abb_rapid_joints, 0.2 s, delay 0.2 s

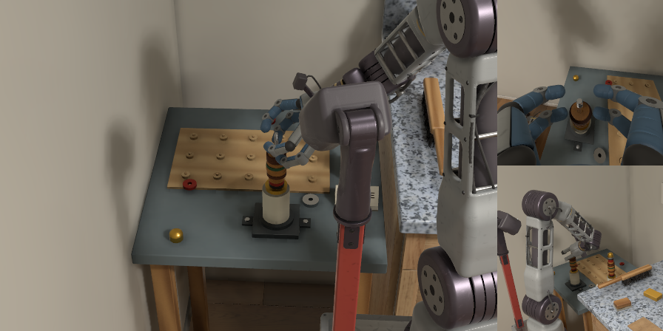R joints -20 6 134 72 58 -41, 613 323 188, -14 81 -57, 98 18 0, 37, tips 18 -27 131, 18 26 130, -18 26 130, -18 -26 130. Torso joints 299. Camera -563 249 1118, 77 7 -64, 8 -100 -2
MoveAbsJ [-19.8,5.6,133.9,71.8,58.2,-41.5], vmax, fine, tool0;
g_MoveTo 36.9;
Set_thumb [18.5,-27.1,130.9];
Set_index [18.4,25.8,130.4];
Set_middle [-18.4,26.4,130.4];
Set_ring [-18.4,-26.5,130.5];
Set_torso [299.3];

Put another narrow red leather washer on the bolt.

MoveAbsJ [-19.7,4.9,133.4,71.0,58.6,-40.1], vmax, fine, tool0;
g_MoveTo 39.1;
Set_thumb [18.5,-26.9,131.2];
Set_index [18.4,27.4,130.3];
Set_middle [-18.4,28.0,130.6];
Set_ring [-18.4,-28.0,130.7];
